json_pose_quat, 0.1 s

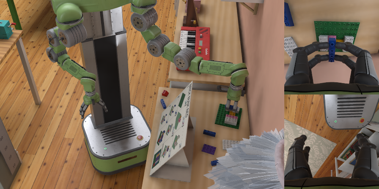R 158 -166 643, 0 0 -100, 0 100 0, 126, tips 18 -74 147, 18 74 147, -18 74 147, -18 -74 147. L 568 500 803, 0 0 -100, -77 64 0, 11, tips 19 14 130, 18 -13 130, -18 -13 129, -18 14 130. Base. Camera 1611 -382 2109, -69 25 -68, 36 93 -2
{"right": {"position": [0.158, -0.166, 0.643], "rotation": [0.002, 0.000, 1.000, -0.001], "gripper": 0.126, "thumb": [0.018, -0.074, 0.147], "index": [0.018, 0.074, 0.147], "middle": [-0.018, 0.074, 0.147], "ring": [-0.018, -0.074, 0.147]}, "left": {"position": [0.568, 0.500, 0.803], "rotation": [0.001, -0.423, 0.906, 0.001], "gripper": 0.011, "thumb": [0.019, 0.014, 0.130], "index": [0.018, -0.013, 0.130], "middle": [-0.018, -0.013, 0.129], "ring": [-0.018, 0.014, 0.130]}, "base": [0.000, 0.000, 0.000]}

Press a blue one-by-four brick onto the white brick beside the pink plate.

{"right": {"position": [0.159, -0.165, 0.643]}, "left": {"position": [0.569, 0.500, 0.802], "gripper": 0.000, "thumb": [0.019, 0.007, 0.126], "index": [0.017, -0.001, 0.123], "middle": [-0.019, 0.001, 0.121], "ring": [-0.019, -0.001, 0.121]}}
